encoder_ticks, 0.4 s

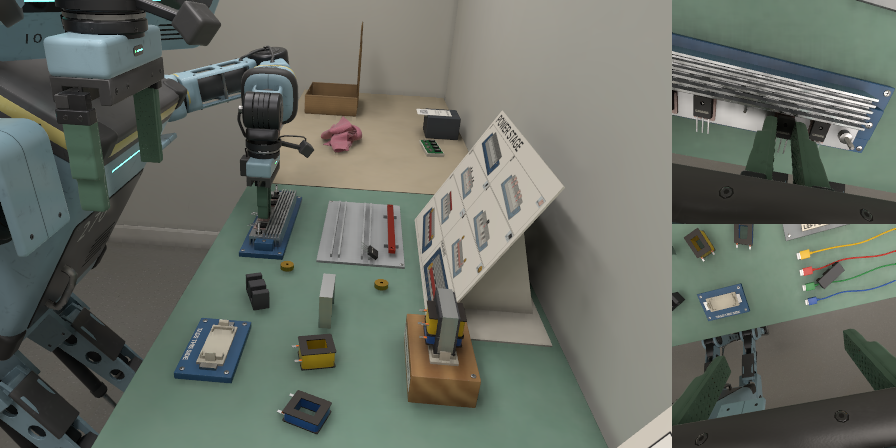R joints 34 126 30 105 -44 107 -149, 339 -382 343, 0 0 -100, 0 -100 0, 110. L joints 133 48 -97 136 -82 85 -92, 354 175 53, 0 0 -100, 0 -100 0, 16. Torso joints 361. Base. Camera 557 -830 523, -5 90 -44, 100 7 5
2439,3478,2392,3247,1546,3269,358,110,3562,2596,942,3600,1111,3021,997,16,361,0,0,2048

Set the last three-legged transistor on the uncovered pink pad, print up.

2439,3478,2392,3246,1546,3269,358,110,3553,2597,937,3601,1098,3016,996,15,361,0,0,2048
